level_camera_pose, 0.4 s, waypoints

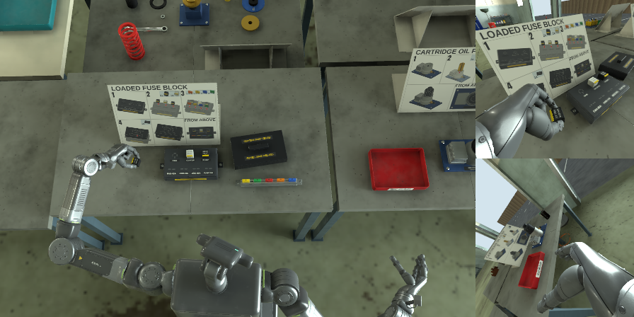R 560 1596 204, -14 24 96, 95 30 7, 96, tips 15 -12 123, 21 106 124, 4 106 125, -13 107 122, -28 104 102. L -433 1663 592, 50 86 -14, -26 0 -97, 11, tips 15 -29 124, 15 -65 125, 7 -45 63, -10 -43 56, -22 -42 51. Base. Camera 1783, -2 94 34, 100 2 0
R640899301486524596595530507096t500500500i500500500m500500500r500500500l500500500 L392916398550586486474500403011t500500500i500500500m500500500r500500500l500500500 B500500500

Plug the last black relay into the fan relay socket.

L400916399550586510519500402000t504467486i506535484
